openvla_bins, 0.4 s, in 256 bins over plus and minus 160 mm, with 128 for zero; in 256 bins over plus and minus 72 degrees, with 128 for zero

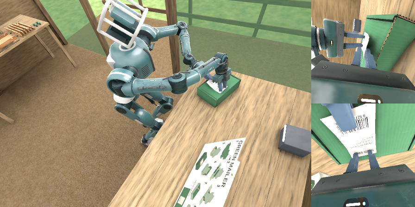R 420 -99 1046, 32 69 64, 77 -59 26, 28. L 358 -160 1085, 65 70 -30, -1 40 92, 13. Base. Camera 1744, -16 -57 -80

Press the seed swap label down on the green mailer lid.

128 128 127 128 128 128 66 107 105 139 128 128 128 30 128 128 128
